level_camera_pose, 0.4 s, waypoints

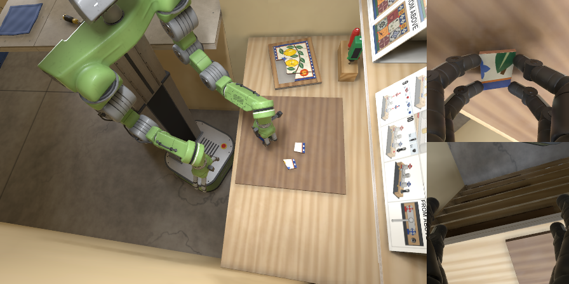R -225 1079 316, 0 100 0, 38 0 93, 126, tips 18 -74 147, 18 74 147, -18 74 147, -18 -74 147. L 30 1120 485, 1 100 -1, 54 -1 -84, 34, tips 19 24 147, 18 -26 146, -18 -25 146, -18 21 146. Base. Camera 2050, -17 91 39, 98 18 0
R444770329500600500538500593126t500500500i500500500m500500500r500500500 L508780371501600499554499416034t500500500i500500500m500500500r500500500 B500500500

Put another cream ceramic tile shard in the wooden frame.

L523778403506600499578494438019t500490497i500515495m500515496r500486495
